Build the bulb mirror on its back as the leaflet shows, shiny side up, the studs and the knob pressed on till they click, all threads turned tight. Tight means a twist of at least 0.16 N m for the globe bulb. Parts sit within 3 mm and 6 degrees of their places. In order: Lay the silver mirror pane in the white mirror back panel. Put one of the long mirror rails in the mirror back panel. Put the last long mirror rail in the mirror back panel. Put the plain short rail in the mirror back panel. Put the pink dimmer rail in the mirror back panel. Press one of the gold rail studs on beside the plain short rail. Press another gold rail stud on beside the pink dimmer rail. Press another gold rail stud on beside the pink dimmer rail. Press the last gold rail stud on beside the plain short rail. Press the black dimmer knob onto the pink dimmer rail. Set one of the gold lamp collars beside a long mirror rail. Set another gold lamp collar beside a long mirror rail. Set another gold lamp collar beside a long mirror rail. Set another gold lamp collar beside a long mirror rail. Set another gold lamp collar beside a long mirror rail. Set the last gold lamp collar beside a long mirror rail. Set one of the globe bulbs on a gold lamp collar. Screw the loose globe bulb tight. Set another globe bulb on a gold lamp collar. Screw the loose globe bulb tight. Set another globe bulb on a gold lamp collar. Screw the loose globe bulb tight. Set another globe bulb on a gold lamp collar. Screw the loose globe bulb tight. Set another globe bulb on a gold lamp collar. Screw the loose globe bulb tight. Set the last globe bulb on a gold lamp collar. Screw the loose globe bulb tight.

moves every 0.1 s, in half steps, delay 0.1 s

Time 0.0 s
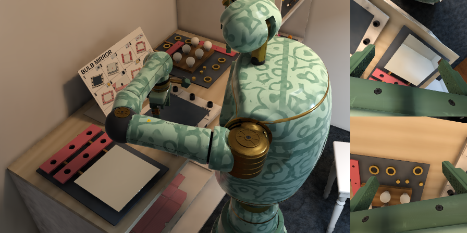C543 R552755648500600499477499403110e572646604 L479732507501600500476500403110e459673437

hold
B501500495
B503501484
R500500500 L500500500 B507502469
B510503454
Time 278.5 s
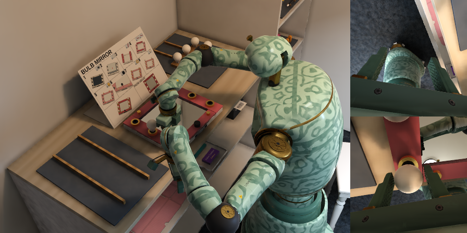C543 R482790541500600501543499590052e519736603 L489775468499600500474500596072e521734405

R502498499498380501500e502490503
R502498499497380502500
R500498500498380501500
R500498500498378501500
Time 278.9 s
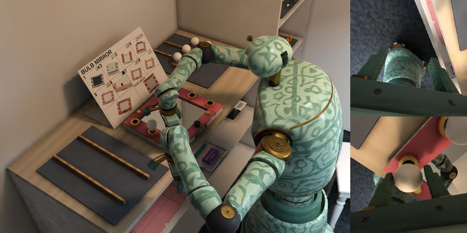C543 R482790541500600500456500590052e520732603 L489775468499600500474500596072e521734405

R502496499498378501500
R502498499498378501500
R502498499498380501500
R500498500498378501500
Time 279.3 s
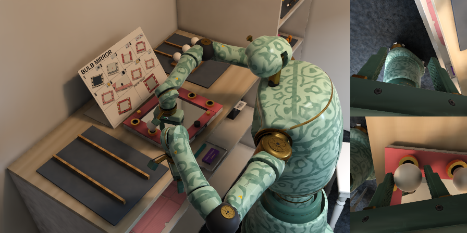C543 R482790541500600500402500522052e520728602 L489775468499600500474500596072e521734405

R500498500498380501500
R502498499498380501500
R502498499498388501500
R503498501498428501500
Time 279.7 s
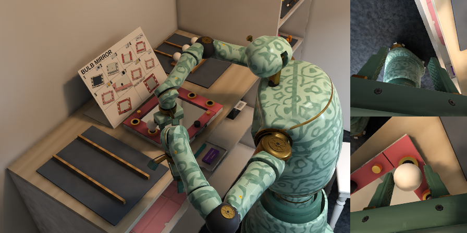C543 R482790541500600500422500437052e521725602 L489775468499600500474500596072e521734405

R501498502500474500500
hold
hold
R502500499500518500460
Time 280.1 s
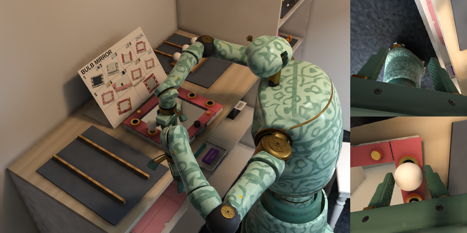C543 R482790541500600500446500416052e521724602 L489775468499600500474500596072e521734405

R502500499500540500460
R502500499500574500460
R502500499502604499490
R500500500502618499490e497518502
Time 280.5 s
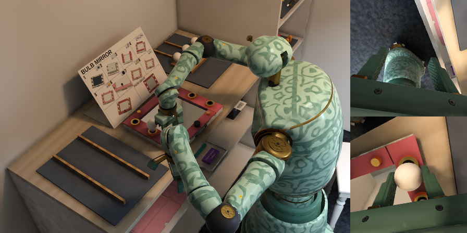C543 R482790541500600499424500436043e521725602 L489775468499600500474500596072e521734405

R500500500501622497490
R500500500501620497500
R500500500501622497500
R500500500501622497500
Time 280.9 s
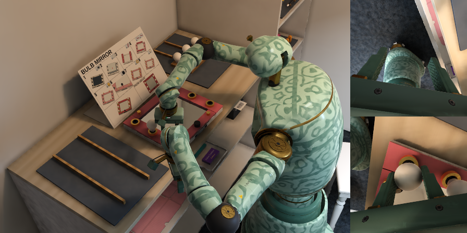C543 R482790541499600500401499517042e520728603 L490775468499600500474500596072e521734405

R500500500500624496500
R500500500500622496500
R500500500498622497500e497526502
R500500500499622498500
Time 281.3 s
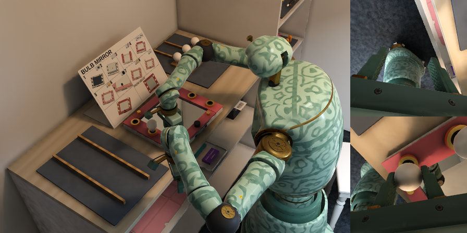C543 R482790541499600501453499588042e520731603 L490775468499600500474500596072e521734405

R500500500499620498500
R498502501499622498500
R499502503500622500500
R499502503502622499500e498530501
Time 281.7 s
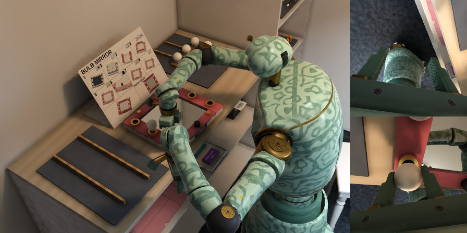C543 R482790541500600500539500592042e519735603 L490775468499600500474500596072e521734405

R499502503502620499500
R499502503502622499500
R502502503502622496500
R502502503502620496500
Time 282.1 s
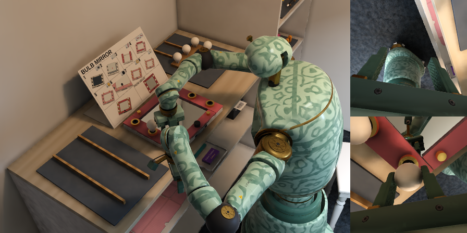C543 R482790541499600500597501526042e519741603 L490775468499600500474500596072e521734404

R502502503502612496500
R502502503500572496500
R502502503500528496500
hold
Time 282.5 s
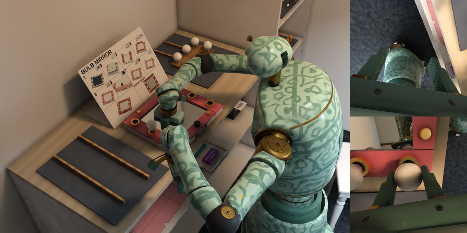C543 R482790541499600501589501454042e519745602 L490775468499600500474500596072e521734405

hold
R501500502500500500500
hold
hold
hold
R500500500500500500500
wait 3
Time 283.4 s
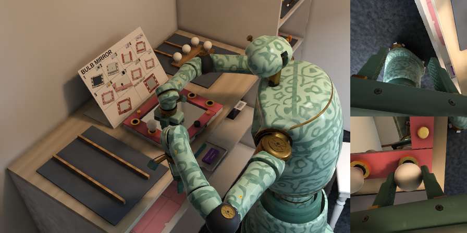C543 R482790541499600501587501451042e519745602 L490775468499600500474500596072e521734405

R501500502500496500510
R502500503498480497500
R502502503498460497500
R501500502500428500500
R502498499498398501500
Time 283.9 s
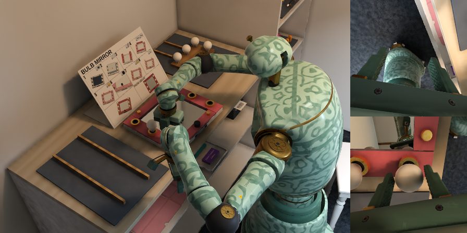C543 R482790541501600500593499464052e519745603 L489775468499600500474500596072e521734405

R502498499498382501500
R500498500498380501500
R500498500498378501500
R502498499498378501500
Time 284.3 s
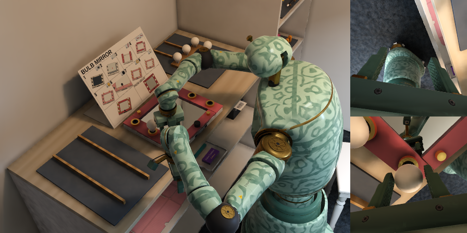C543 R482790541500600501590499543052e519739603 L489775468499600500474500596072e521734405

R502498499497380502500
R500496500497380502500
R500496500498378501500
R500498500498380501500
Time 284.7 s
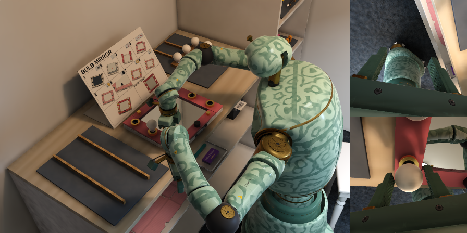C543 R482790541500600500522500598052e520734603 L489775468499600500474500596072e521734405

R502500499498380501500
R500498500499380503500e502488499
R502498499499378503500
R502498499498378501500
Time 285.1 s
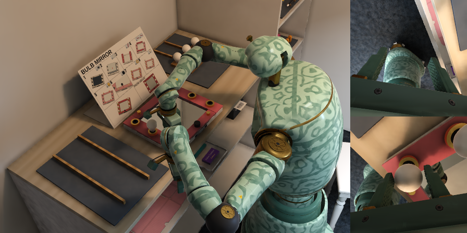C543 R482790541500600500438500578052e520730603 L489775468499600500474500596072e521734405

R500498500498378501500
R500498500498380501500
R502498499498380501500
R502498499498378501500
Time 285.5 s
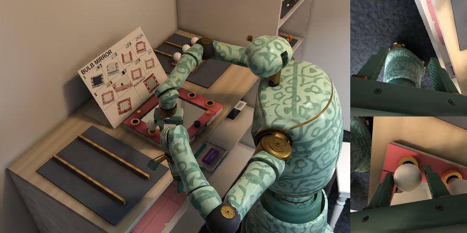C543 R482790541500600500400500499052e520727602 L489775468499600500474500596072e521734405

R502498499498378501500
R502498499500388500500
R500498500500430500500
R501500502500474500500
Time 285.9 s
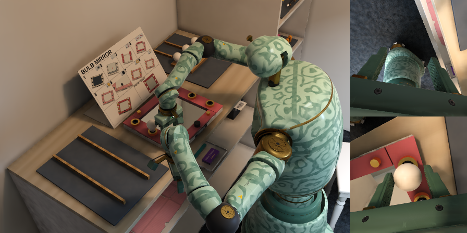C543 R482790541500600500437500423052e521724601 L489775468499600500474500596072e521734405

hold
hold
R502498499500518500460
R502498499500540500460
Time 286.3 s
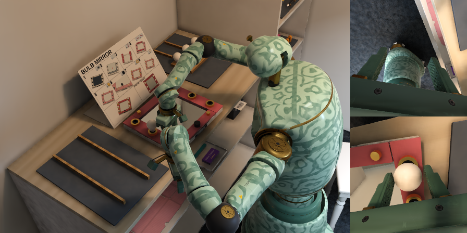C543 R482790541500600500446500416052e521724601 L489775468499600500474500596072e521734405

R500498500500574500460
R499500498502604499490e498516504
R499500498502618499490
R499500498502620499490
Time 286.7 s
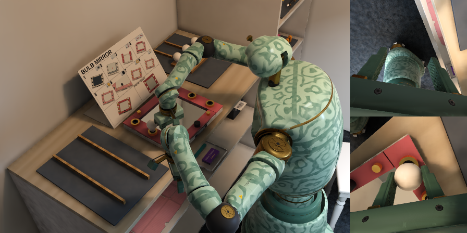C543 R482790541500600500412500453042e521726602 L490775468499600500474500596072e521734405

R500500500501622497500
R500500500501622497500
R500500500501622497500
R499500498501622497500
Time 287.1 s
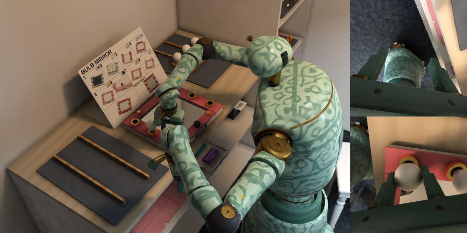C543 R482790541499600500408499539042e520728603 L490775468499600500474500596072e521734405

R499500498500622496500e497524499
R500500500499622498500
R500500500499622498500
R500500500499622498500
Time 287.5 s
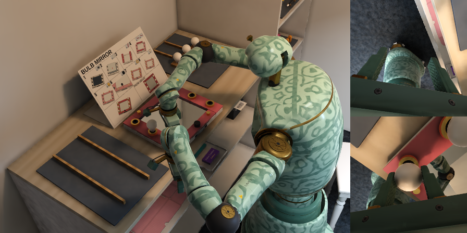C543 R482790541499600501473499596042e520732603 L490775468499600500474500596072e521734405

R500500500499620498500
R500500500500620500500
R500500500502622499500
R500500500501622497500e497530499
